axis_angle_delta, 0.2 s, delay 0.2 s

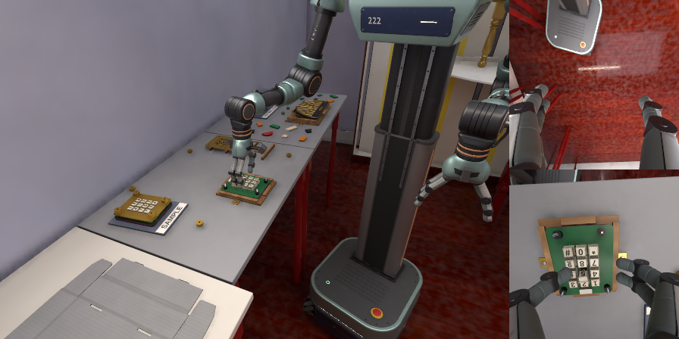R 436 -309 68, 3 1 -100, 95 31 3, 60, tips 0 -39 138, 12 38 138, -12 38 139. L 263 250 115, 0 0 -100, -21 98 0, 126, tips 0 75 145, 12 -74 147, -12 -74 147. Base. Camera 1011 319 621, -60 -60 -53, -68 73 -6

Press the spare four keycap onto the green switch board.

right position: 4.3 -0.9 -0.6; rotation: 0.29 -0.96 0.01 3.1; gripper: 6.0; thumb: 0.0 0.0 0.0; index: 0.0 0.0 0.0; middle: 0.0 0.1 0.0
left position: 0.0 0.0 0.0; rotation: 0.45 0.89 -0.01 0.1
base: 0.0 0.0 0.0
